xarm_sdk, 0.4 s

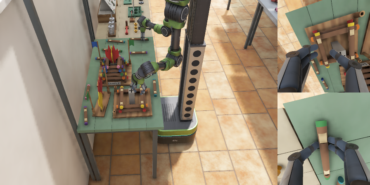R 278 -514 839, 1 9 -100, 12 99 9, 22, tips 0 -20 146, 12 18 147, -12 19 147. L 342 434 1014, 0 0 -100, 94 -35 0, 30, tips 0 25 145, 12 -23 146, -12 -23 147. Base. Camera 325 1640 2203, 1 -71 -71, -100 3 -4
right.set_servo_cartesian([277.9, -513.8, 838.8, 174.8, 0.1, 172.9])
right.set_gripper_position(145)
right.move_thumb(0.0, -20.1, 145.5)
right.move_index(11.5, 18.3, 147.1)
right.move_middle(-11.5, 18.8, 147.1)
left.set_servo_cartesian([342.4, 433.5, 1013.7, -179.9, 0.2, 69.7])
left.set_gripper_position(205)
left.move_thumb(0.0, 24.5, 145.4)
left.move_index(11.5, -23.2, 146.4)
left.move_middle(-11.5, -22.9, 146.8)
base.move(0.0, 0.0, 0.0)

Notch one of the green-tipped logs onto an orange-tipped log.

right.set_servo_cartesian([277.6, -512.5, 836.6, 174.4, 0.0, 172.9])
right.set_gripper_position(21)
right.move_thumb(0.0, 3.6, 134.5)
right.move_index(11.5, 1.9, 139.8)
right.move_middle(-11.5, -0.6, 139.1)
left.set_servo_cartesian([342.7, 433.1, 1013.9, -179.9, 0.2, 69.7])
left.set_gripper_position(204)
left.move_thumb(0.0, 24.6, 145.4)
left.move_index(11.5, -23.5, 146.5)
left.move_middle(-11.5, -22.2, 146.7)
